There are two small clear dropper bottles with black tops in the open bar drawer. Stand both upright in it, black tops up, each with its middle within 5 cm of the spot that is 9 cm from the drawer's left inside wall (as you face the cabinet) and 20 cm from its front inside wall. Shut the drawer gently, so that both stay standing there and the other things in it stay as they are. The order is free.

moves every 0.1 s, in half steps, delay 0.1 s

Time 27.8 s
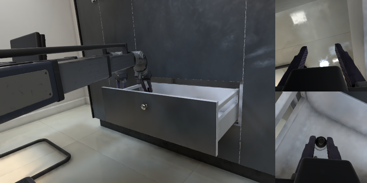C513 R512565515521583551593500463023e489512460 L470575538495600498560502420057e460512518

R498532499e496542494 L501538498e501542498
R499514497
hold
R500502500
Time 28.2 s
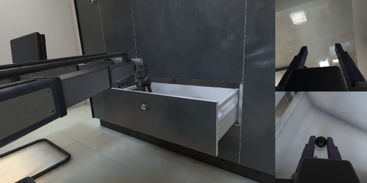C513 R512571515522581554593500463023e489520458 L470583538495600498560502420057e460520518

hold
hold
R500498500500500500500
hold
hold
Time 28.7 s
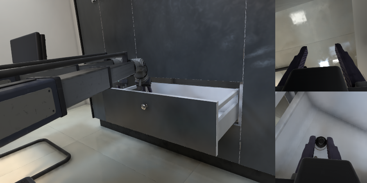C513 R512571515522581554593500463023e489520458 L470583538495600498560502420057e460520518

hold
R500498500500500500500
hold
hold
hold
R500498500500500500521
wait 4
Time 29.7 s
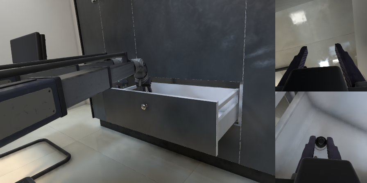C513 R512571515522581554593500463026e488520458 L470583538495600498560502420057e460520518

hold
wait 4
R501494498
R501486498e500490500 L498486499e499490497
R501472498e500476500 L498472499e499476497
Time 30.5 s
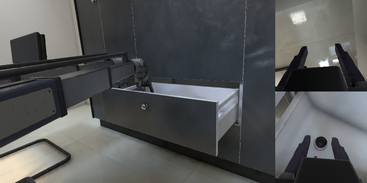C513 R512571515522581554593500463044e488520458 L470583538495600498560502420057e460520518

R498456499e500462500 L500454500e499462497
R498444499e498454495 L500444500e501454498
R498434499e497452492 L501434498e501452498
R501436498e497454492 L499436497e501454498
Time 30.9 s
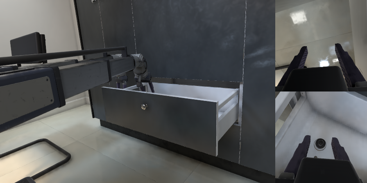C513 R512564515522581554593500463044e488513458 L470576538495600498560502420057e460513518

R501442498e499454497 L501438498e499454497
R500444500e500454500 L500438500e499454497
R500444500e500454500 L500436500e499454497
R498446499e500454500 L498440499e499454497
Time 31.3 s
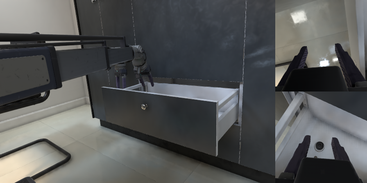C513 R512553515522580555593500463044e488503457 L470566538494600498560502420057e460503518

R499454497e502454505 L498448499e497454497
R501470498e502468505 L500464500e497468497
hold
L501498498
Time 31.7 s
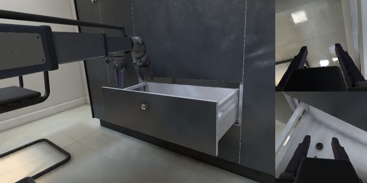C513 R512545515522581554593500463044e488494458 L470557538495600498560502420057e460494518

hold
hold
hold
R503496484500502500504 L481494494504498510500
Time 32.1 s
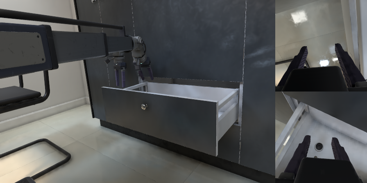C513 R512545515522581554593500463044e489494458 L470557538495600498560502420057e460494518

R505494467503506499500 L461492490505496524500
R510494446503510499500 L437482484510494539500
R515494433501512498500 L420470484512492549500
R518492421501514498500 L413454479515488556500
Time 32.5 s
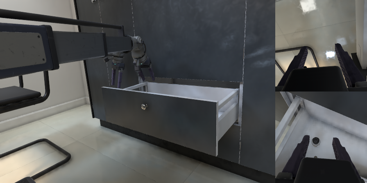C513 R513545508525581553591500458048e488494452 L460555536475597503560518422057e462494515

R517492418503514497500 L418440478521486559500
R517492418503514497500 L438430476529486556500
R516494420503516499500 L463426474536488548500
R519494419503516499500 L512440477544496529500
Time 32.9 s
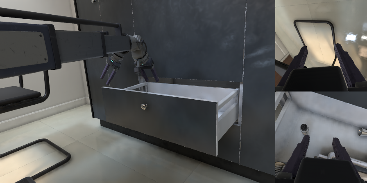C513 R517544491531579552586499449048e487494437 L445544532440579514554552434057e467494505

R519492419503516497500 L560458482548508509500
R516492420503514497500 L599476481547516492500
R516492420503514497500 L618488478541520480500
R517492418502516496500 L629496472535520474500
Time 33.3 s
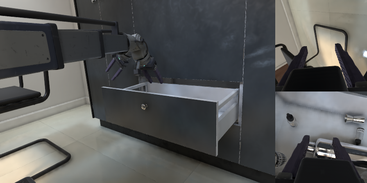C513 R520543474538578550580499440048e485494422 L459537528439568541549573452057e479494486

R515494417502516496500 L632500465530520471500
R515494419503514499500 L629506457517518470500
R515494417503514499500 L627516452506518470500
R515492417503514497500 L627522447497516471500
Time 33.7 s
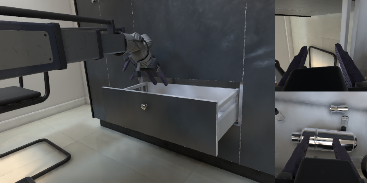C513 R524542457544576547573500432048e484494408 L486538520460569560558570458057e491494468

R515494419502514496500 L624528442493516471500
R515496419501516498500 L622530437488516471500
R513496419501516498500 L618530432483514473500
R509496417501514498500 L617530430480514474500
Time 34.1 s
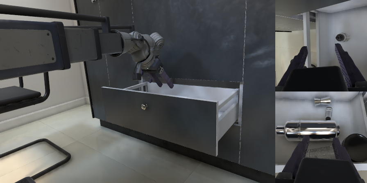C513 R527541440550575543566499424048e482494394 L512544508481579558565554447057e502494458

R509496417501514498500 L615528427479514474500
R506498418500514500500 L613526422478512475500
R507500416497514501500 L611522421476512475500
R505504417495512502500 L610518419476512475500
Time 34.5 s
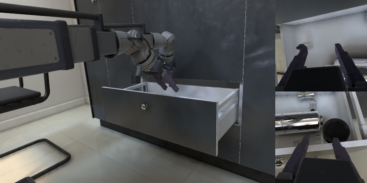C513 R528541423554575538558499418048e480494380 L536550492500589546568534435057e513494450

R500506418495510502500 L609514416476512475500
R497506420494510504500 L608510415477510477500
R496506427494510504500 L596504421478508480500
R498504443495510502500 L574502438483508484500
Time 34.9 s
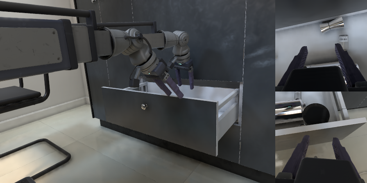C513 R528543406555577531552497414048e478494368 L558553475518593530566511426057e523494444

R497502460497506501500 L551498456488506488500
R498500480 L524498480492502492500
hold
L500498500
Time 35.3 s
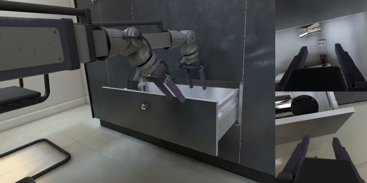C513 R528543399555578528549497413048e477494362 L568553467526594522564500424057e529494441

hold
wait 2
R500502500 L500502500
R500514500e500516500 L500512500e500516500
R501530498e502532501 L500530500e500532500
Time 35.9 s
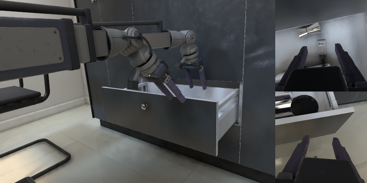C513 R528543399556578528549496413048e477494363 L568553467526594522564500424057e529494441

R499546497e504542502 L498544499e502542501
R498556499e505548504 L498556499e505548504
R499558502e508546508 L500558500e507546505
R500554500e505546504 L500556500e505546504
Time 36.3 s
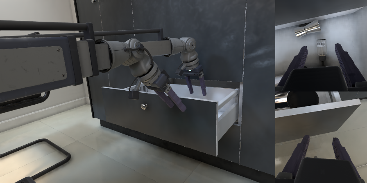C513 R528552399555579527549496413048e478502363 L568562467526594522564500424057e529502442

R500552500e501546503 L498554499e502546501
R498548499e498546499 L498550499e498546499
R500536500502500496500e494544498 L500538500e493544495
R500518500 L500520500
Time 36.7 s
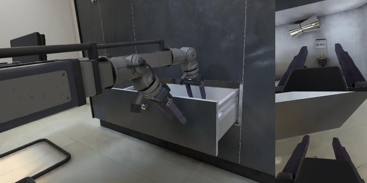C513 R528562399554579527549496413048e478512363 L568572467525594521564500424057e529512442

hold
hold
R498498499
hold
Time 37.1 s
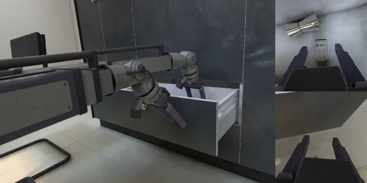C513 R528565399555579527549496413048e478515363 L568574467526594522564500424057e529515441

hold
R500508500e500510500 L500508500e500510500
R500524500e500526500 L500524500e500526500
R500538500e500540500 L499540502e500540500
R500544500e500544500 L497544501e500544500
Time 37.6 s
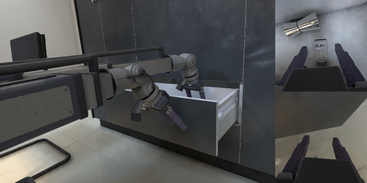C513 R528568399555579527549496413048e478518363 L568578467526594522564500424057e529518441

R498540499e500542500 L498540499e498542499
R498526499e500528500 L500526500e501528498
L500508500
R500498500
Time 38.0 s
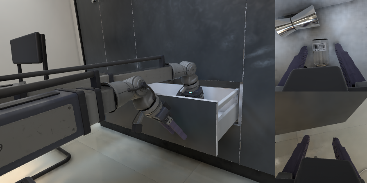C513 R528576399555579528549496413048e477526362 L568585467526594522564500424057e529526441

hold
hold
L500498500500500500468
hold
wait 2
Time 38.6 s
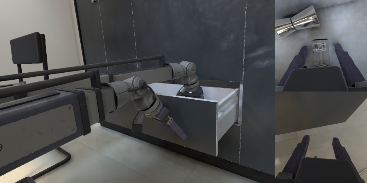C513 R528576399555579527549496413048e477526362 L568585467526594522564500424057e529526441

hold
hold
hold
hold
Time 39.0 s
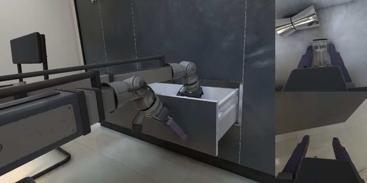C513 R528576399555579527549496413048e478526362 L568585467526594522564500424031e529526441

hold
L500498500500500500490
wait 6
R500496500 L498496499
R500488500e500490500 L498486499e499490497
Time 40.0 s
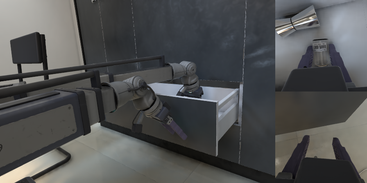C513 R528576399555579527549496413048e477526362 L568585467526594522564500424031e529526442

R500472500e500476500 L500472500e499476497
R498458499e498462499 L500456500e499462497
R498446499e496454498 L500444500e497454497
R500436500e493454497 L498436499e492454492
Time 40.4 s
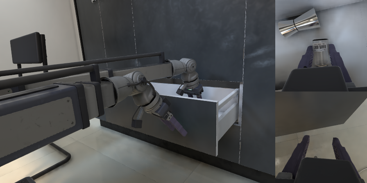C513 R528571399555579527549496413048e478522362 L568581467526594522564500424031e529522441

R500438500e493454497 L500438500e494454493
R498442499e496454498 L500438500e495454496
R500446500e500454500 L500442500e501454498
R500444500e500454500 L498440499e497454497
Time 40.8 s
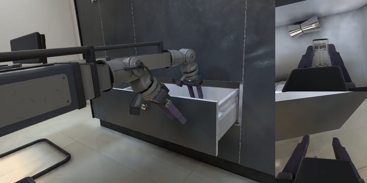C513 R528560399557577528548496413048e477511362 L568570467527593523564500424031e528511441

R500444500e500454500 L498440499e499454497
R498444499e498454499 L500440500e499454497
R500446500e500454500 L500442500e500454500
R500452500e503454503 L500448500e504454502
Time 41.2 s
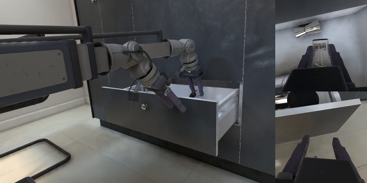C513 R528550399557577528548496413048e477501362 L568560467527593523564500424031e528501441

R500466500e505462504 L498462499e505462504
hold
hold
hold
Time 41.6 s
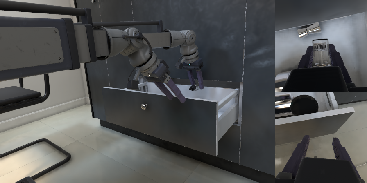C513 R528543399555579527549496413048e478494363 L568553467526594522564500424031e529494441

R499494513505500498500 L490496493494492493500
R496488529512500498500 L479496487484482487500
R494482550518498499500 L465494479470470479500
R494478565524498499500 L458490476461460475500
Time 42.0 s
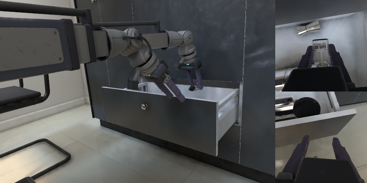C513 R528543402556577530548499413048e477494363 L566553465529594519569494428031e525494442

R490474574527498498500 L453484473455456472500
R490470576529496499500 L454478474453454472500
R489468573529496499500 L455474479451454473500
R489466571530498500500 L455468483450454475500
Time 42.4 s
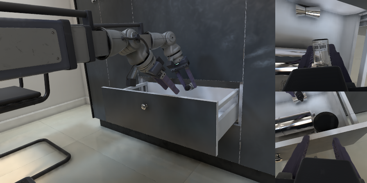C513 R526538416556570544550514415048e477494368 L557551460543590502582461458031e508494446

R487464573530498500500 L456462490448454474500
R487462571530496502500 L457456495447454476500
R486460570532496502500 L457452499447456476500
R485458567532498502500 L457448504447458476500
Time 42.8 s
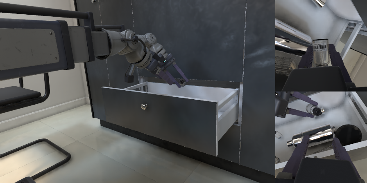C513 R524532431554560559551532420048e476494374 L548544458560579488580440505031e490494451

R484458565529498504500 L457446510448460478500
R486460559529498504500 L460448513452464480500
R492466549523498503500 L467456512461472484500
R502474536516500503500 L476466510472480488500
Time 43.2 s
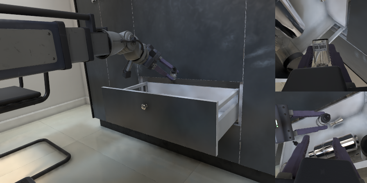C513 R521524445552547571551549430048e475494379 L539533460576563482562439549031e473494455

R518486525 L489482506485490494500
R530492521504502500500
R537496520
R538498518500504500500
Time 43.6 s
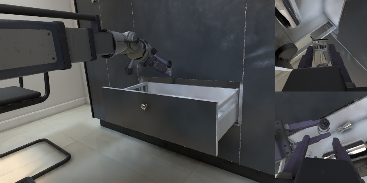C513 R524521451552542574550555433048e478494384 L536529461581556481554444562031e467494456

R538498518
R532498518
R523496512501502498500
R517496507500502500470 L498498499
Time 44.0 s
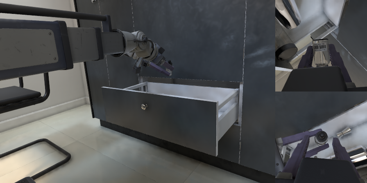C513 R532521455553542573549555432048e485494389 L536529461581556481554443562031e467494456

hold
R502498501
hold
hold
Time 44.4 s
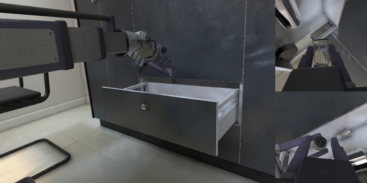C513 R534521456554542573548555432037e486494390 L536529461581556481554443562031e467494456

hold
R501498498500500500492
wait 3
L500496500501500498523
hold
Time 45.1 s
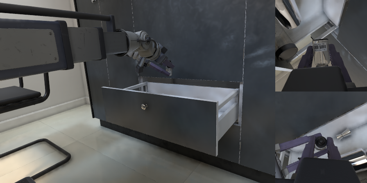C513 R534521456554542573548555432022e486494390 L536529461581556481554443562031e467494456

hold
hold
L498498499
hold
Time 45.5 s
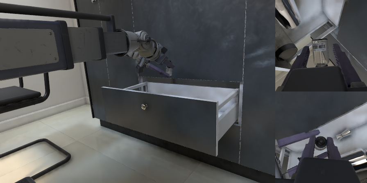C513 R534521456554542573548555432022e486494390 L536529461581556481554443562053e467494456

hold
hold
R504496495501502498500 L492498509500498500500
R517496485501504498500 L479498528500494500500
R518504493496502498500 L458504552507490503500
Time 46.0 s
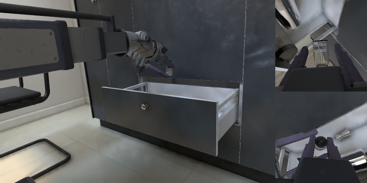C513 R535521456555542572548555432022e486494390 L535529463581556482553443562054e467494456

R506516516486494496500 L438516574519486506500
R491526542478488495500 L428528578536488513500
R477530555474482495500 L427534569550492521500
R467530562474480495500 L429532550561500526500
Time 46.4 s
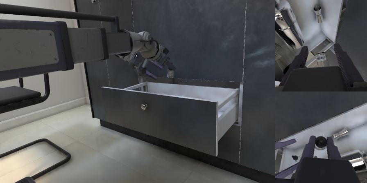C513 R536525460552548570553546429022e489494394 L522534477578563499552436556054e457494460

R464530565476478494500 L422526536566506528500
R461530566476478494500 L416518523566512528490
R462530564476478494500 L417508512565514532500
R460526563476478494500 L414500503564518534500
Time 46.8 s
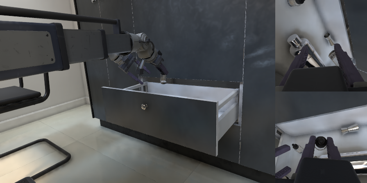C513 R528531474544559568565531431022e488494408 L506539484566570526568429520054e449494451

R461526562476476494500 L413494496562522537500
R458526563476474496500 L408494487560526543500
R459526561476476496500 L406494480554528547500
R460526559476476494500 L400500469546528550500
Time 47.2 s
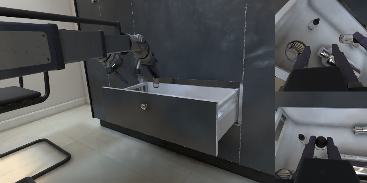C513 R520537487535569564578517439022e487494423 L487538483553570548585451479044e438494437

R461524557478474495500 L395512456534526553500
R461522555478474495500 L399528440512518549500
R463522552480474496500 L412546426484508537500
R469518543482478497500 L437550428470500524500
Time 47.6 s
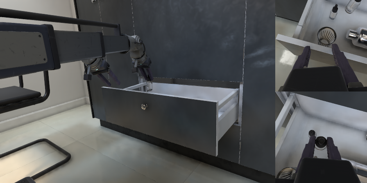C513 R512543499527578557588504453022e485494439 L466542473536576553590487458044e427494423

R475512533488484497500 L458540439469498517500
R486506518492490499500 L478524460479496509500
L491510481490498504500
hold
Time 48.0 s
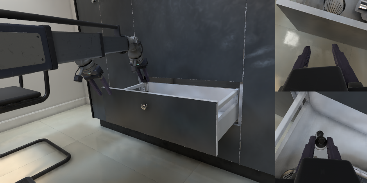C513 R508546505522582553593500462022e484494449 L458549462527588539592489461044e424494420

hold
R500496500 L500498500
hold
R500498500
R500504500e500508500 L500506500e500508500
R500518500e498522499 L500520500e500522500
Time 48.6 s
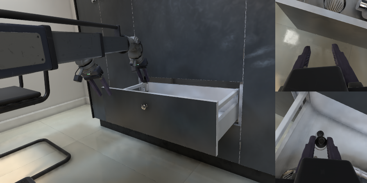C513 R508546506522582553593500462022e484494449 L458550462527588539592489461044e424494420

R498536499e500536500 L500536500e502536501
R498550499e501546503 L501550498e503546503
R501558498e503546508 L501560498e506546507
R501556498e504546506 L500556500e504546506
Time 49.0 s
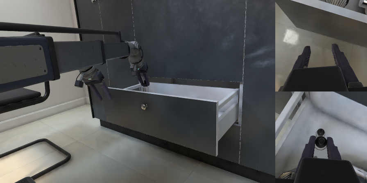C513 R507553506522582553593500462022e484501449 L458556462527588538592489461044e424501420

R500552500e501546503 L500554500e501546503
R500550500e500546500 L498552499e500546500
R500550500e500546500 L498552499e500546500
R500548500e499546497 L500550500e500546500
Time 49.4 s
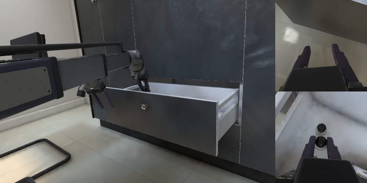C513 R508563506521583551593500462022e485511450 L458567462526589537592490461044e425511421

R500540500e496546494 L500542500e498546495
R500526500e497534492 L501528498e496534494
hold
hold
